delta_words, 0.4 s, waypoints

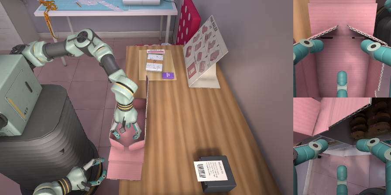R -198 821 319, 66 39 64, -26 92 -29, 50, tips 0 -33 146, 29 16 146, -29 16 146. L -77 698 415, -1 98 -18, -89 -9 -45, 64, tips 0 40 146, 34 -20 146, -35 -20 146. Base. Camera 1586, 1 75 66, 100 -1 0

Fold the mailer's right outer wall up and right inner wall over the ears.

R right 15 down 33 away 1 tipaway 4 cw 7 tipright 2 open 1t500499501i501500500m500500500 L left 2 down 9 near 31t500500500i500500500m500500500
